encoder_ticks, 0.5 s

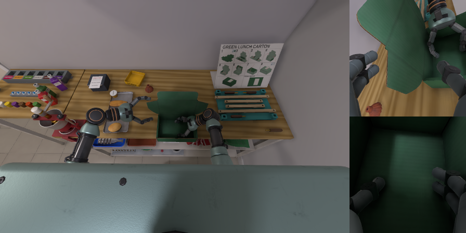R joints 3 -7 80 39 -85 -12, 423 -20 22, 0 72 -70, 99 10 9, 70, tips 0 -43 145, 12 43 147, -12 45 146. L joints -12 25 112 84 -62 -17, 450 139 210, 41 -83 -37, -79 -12 -60, 88, tips 0 53 146, 12 -52 146, -12 -52 147. Torso joints 818. Base. Head 1 62. Camera 113 1 761, 47 0 -88, 1 -100 0
2079,1967,2964,2491,1084,1916,70,0,-43,145,12,43,147,-12,45,146,1917,2331,3324,3004,1348,1859,88,0,53,146,12,-52,146,-12,-52,147,818,0,0,2048,2055,2752

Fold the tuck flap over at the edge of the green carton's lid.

2074,1965,2948,2482,1106,1900,70,0,-44,146,12,43,147,-12,43,147,2082,2293,3141,3084,1186,1588,88,0,53,146,12,-52,146,-12,-52,147,817,0,0,2048,2054,2752
